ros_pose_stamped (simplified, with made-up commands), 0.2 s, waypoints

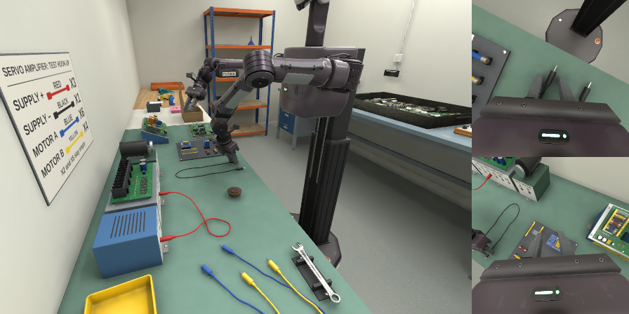R 554 -324 226, 55 39 -74, 58 -82 0, 32. L 379 -70 15, -36 -15 -92, -38 92 0, 31. Base. Camera 662 891 505, -27 -87 -43, -96 29 0
right_pose: {position: {x: 0.5535, y: -0.3237, z: 0.2255}, orientation: {x: -0.889, y: -0.283, z: -0.343, w: 0.108}}
right_gripper: {position: 0.0322}
left_pose: {position: {x: 0.3785, y: -0.0702, z: 0.0149}, orientation: {x: 0.191, y: -0.961, z: 0.038, w: 0.194}}
left_gripper: {position: 0.0314}
base: {forward: 0.0000, left: 0.0000, turn_left: 0.000}

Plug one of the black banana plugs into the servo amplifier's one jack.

right_pose: {position: {x: 0.5539, y: -0.3233, z: 0.2253}, orientation: {x: -0.889, y: -0.284, z: -0.342, w: 0.107}}
left_pose: {position: {x: 0.3785, y: -0.0701, z: 0.0147}, orientation: {x: 0.191, y: -0.962, z: 0.039, w: 0.194}}
left_gripper: {position: 0.0000}
base: {forward: -0.0004, left: 0.0000, turn_left: 0.001}
